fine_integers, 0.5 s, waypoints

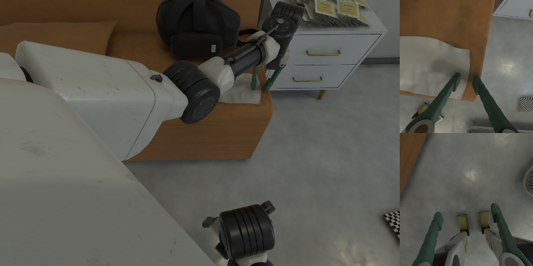R 352 18 419, -2 0 -100, 0 -100 0, 124. L 825 262 475, -1 1 -100, 66 -75 -1, 32. Camera 278 47 1053, 36 35 -86, 69 -72 0
35195,1836,41909,-31382,-33,317,12400,82531,26218,47486,-29307,-11002,84,3194

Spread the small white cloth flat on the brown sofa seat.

35203,1859,41933,-31376,-35,319,12400,82234,26491,46770,-29208,-11016,18,2396
